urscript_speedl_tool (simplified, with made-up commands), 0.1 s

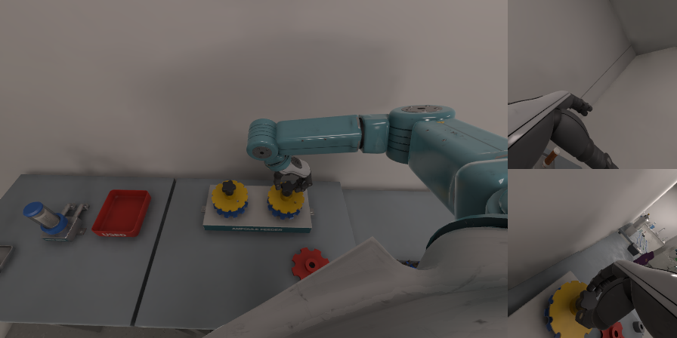R 98 553 384, -11 99 -2, 99 12 12, 37, tips 16 19 125, 21 72 125, 4 72 125. L -492 405 49, -12 -13 98, 94 29 15, 96, tips 15 12 123, 21 -106 124, 4 -106 125. Base. Head -28 51. Camera 1547, 0 78 63, 100 0 0

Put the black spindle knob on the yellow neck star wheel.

right: speedl(in_tool([0.004, -0.003, -0.001, 0.03, -0.19, -1.60]), a=5)
right: rq_move(139)
right: set_thumb([-0.002, -0.030, 0.000])
right: set_index([0.000, 0.033, 0.000])
right: set_middle([0.000, 0.032, 0.000])
left: speedl(in_tool([0.000, 0.000, 0.000, 0.00, 0.00, 0.00]), a=5)
left: rq_move(0)
left: set_thumb([0.000, 0.000, 0.000])
left: set_index([0.000, 0.000, 0.000])
left: set_middle([0.000, 0.000, 0.000])
set_base([0.000, 0.000, 0.00])
set_head([0.00, 0.00])
